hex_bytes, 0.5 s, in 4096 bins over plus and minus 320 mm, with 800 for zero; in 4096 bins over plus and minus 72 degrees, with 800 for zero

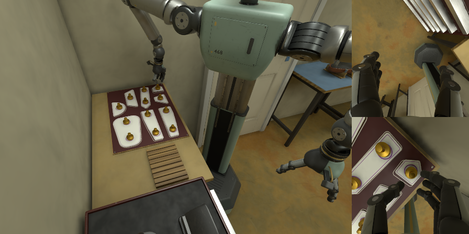R -121 734 1200, -9 99 15, 46 -9 88, 39, tips 0 -22 145, 23 30 146, 0 34 146, -23 21 146. L 431 559 311, 0 100 1, -86 0 51, 126, tips 0 76 145, 23 -74 147, 0 -74 147, -23 -74 147. Base. Camera 1676, 1 67 74, 100 -2 0

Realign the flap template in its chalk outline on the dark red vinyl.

7948FA5A1800800800BBB8008008008007D68048007DF8048008008007FF7FA802800800800000800800800800800800800800800800800800800800800
